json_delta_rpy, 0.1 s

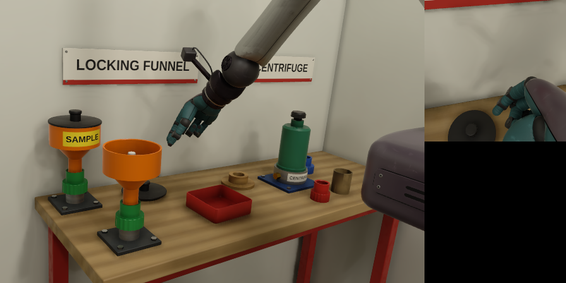R 691 72 145, 17 52 -84, 87 -48 -12, 28, tips 15 17 125, 15 76 125, 6 44 74, -10 40 66, -22 39 59. Base. Camera -125 599 408, 76 -60 -26, -60 -80 9

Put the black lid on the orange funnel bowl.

{"arm": {"position": {"x": 4.1, "y": 0.0, "z": -13.3}, "rotation": {"roll": 0.3, "pitch": -2.0, "yaw": 0.8}}}
